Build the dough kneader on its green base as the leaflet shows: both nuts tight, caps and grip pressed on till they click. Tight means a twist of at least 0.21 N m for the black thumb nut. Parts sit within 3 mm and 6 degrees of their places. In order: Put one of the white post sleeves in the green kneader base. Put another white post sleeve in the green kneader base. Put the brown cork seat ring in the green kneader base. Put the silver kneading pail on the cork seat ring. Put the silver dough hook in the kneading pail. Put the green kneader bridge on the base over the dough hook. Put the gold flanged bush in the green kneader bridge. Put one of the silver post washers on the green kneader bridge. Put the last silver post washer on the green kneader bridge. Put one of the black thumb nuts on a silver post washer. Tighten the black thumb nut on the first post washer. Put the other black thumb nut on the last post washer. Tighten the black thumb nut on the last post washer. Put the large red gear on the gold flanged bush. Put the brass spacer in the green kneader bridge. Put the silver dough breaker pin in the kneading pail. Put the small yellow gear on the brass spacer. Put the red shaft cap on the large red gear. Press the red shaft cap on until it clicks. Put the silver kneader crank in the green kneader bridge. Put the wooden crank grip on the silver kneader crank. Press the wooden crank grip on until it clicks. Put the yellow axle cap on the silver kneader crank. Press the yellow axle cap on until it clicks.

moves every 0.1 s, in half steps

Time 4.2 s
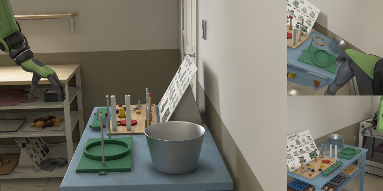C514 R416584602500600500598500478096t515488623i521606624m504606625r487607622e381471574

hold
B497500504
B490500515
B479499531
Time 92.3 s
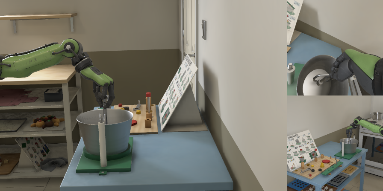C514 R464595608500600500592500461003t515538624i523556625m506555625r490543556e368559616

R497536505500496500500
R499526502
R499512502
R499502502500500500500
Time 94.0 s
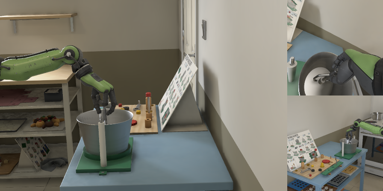C514 R464599609500600500593500462024t515528624i523566625m506567625r490541563e367560617

hold
R500498500
R500480500r500500501
R500456500500502500500
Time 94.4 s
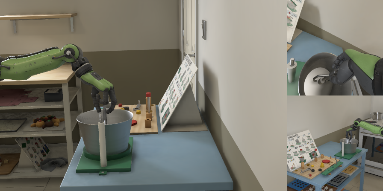C514 R464597609500600500592500462024t515527624i523566625m507566625r490540566e367560617

R500434500500504500500
R500426500
R500434500500502500500
R500450500
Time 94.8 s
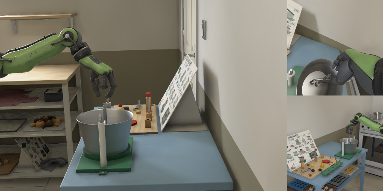C514 R464583609501600500592499460024t515527624i523566625m507566625r490540566e370557616

R499474502
hold
hold
R500500500
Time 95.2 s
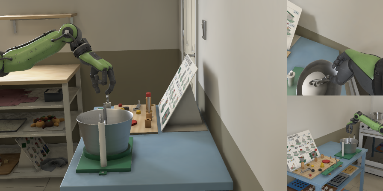C514 R464581609500600500592500460024t515527624i523566625m507566625r490540566e371556616

hold
hold
B500500503
B500500511
B500500524
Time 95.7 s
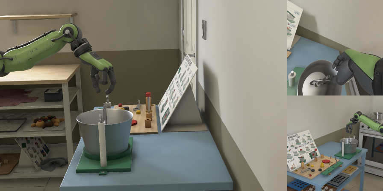C514 R464581610500600500592500461024t515527624i523566625m507566625r490540566e371556617

R501500503 B500500537
R501500506 B500500548
B500500557
B500500566
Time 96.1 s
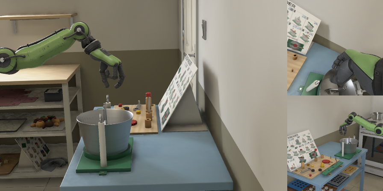C514 R471581635500600500596500473024t515527624i523566625m507566625r490540566e378556629

R499500502 B500500573
B500500577
B500500580
B500500581
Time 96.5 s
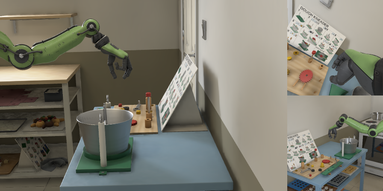C514 R475581678500600500600500495024t515527624i523566625m507566625r490540566e385556652

B500500579
B500500575
B500500570
B501500563
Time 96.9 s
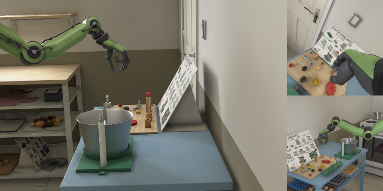C514 R469581720500600500599500517024t515527624i523566625m507566625r490540566e387556675

B501500554
B500500544
R501500498 B500500532
B500500520
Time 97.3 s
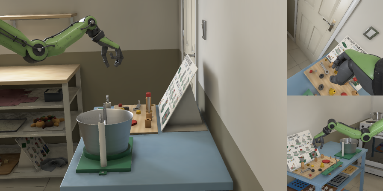C514 R461581745500600500595500530024t515527624i523566625m507566625r490540566e386556689

hold
R501500498
hold
hold
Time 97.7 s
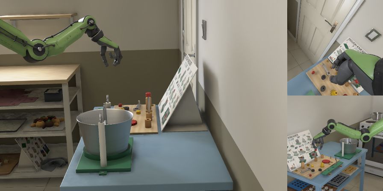C514 R460581747500600500595500531024t515527624i523566625m507566625r490540566e386556691

hold
hold
Rt500498501i500502501m500501501
Rt499489502i500513503m500507502r500499506
Rt500476502i499525502m499521503r499503529
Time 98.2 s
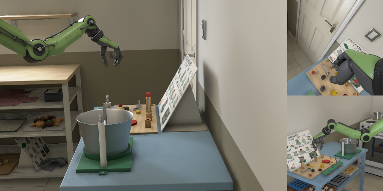C514 R460581747500600500595500531030t515524625i524570627m507568626r490540567e386556690

Rt500467499i498533498m498531501r497531552
Rt501471496i498526496m498528499r496559548
Rm498521497r498557526
Rr501534505
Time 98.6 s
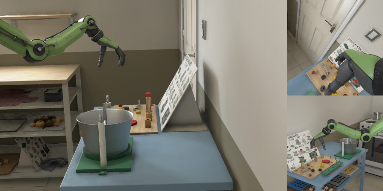C514 R460581747500600500595500531096t516490624i522604625m505601626r487590624e386556690

Rr501517498
Rt499501501i500499501m500499500r500506498
R495500485500504500500t499514501i500487501m500490500r500492499
R489500462500512500500t500518501i499484501m500488500
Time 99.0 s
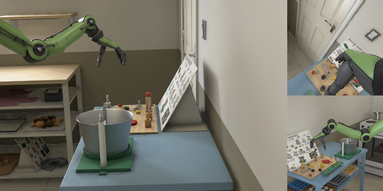C514 R460581746500600500595500530096t515492624i521602625m504603625r487602622e386556690

R481500433500522500500t500515501m500488500r500488500
R473500412500528500500t500506500i500490499m500488500r500489500
R466502405500534500500t500506500i500495500m500489500r500496500
R460506403500536500500i500495500m500495500r500495500
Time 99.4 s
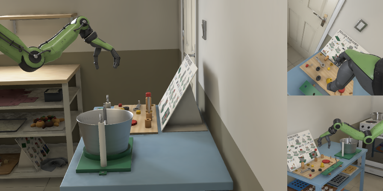C514 R455581730501600501599499512064t515507624i521585625m504587625r488587622e384563676

R461524413499532502500t500501500i500499500m500501500r500497500
R466550426499526502500t500505500i500496500m500499500
R477562450499516502500t500501500i500499500m500499500
R488558474t500505500i500498500m500498500
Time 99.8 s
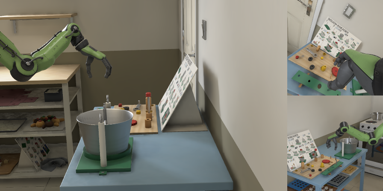C514 R448590715501600500600499493057t515511624i521582625m504585625r488584622e380569662

R496540491500498500500t500499500i500501500m500498500
hold
hold
hold
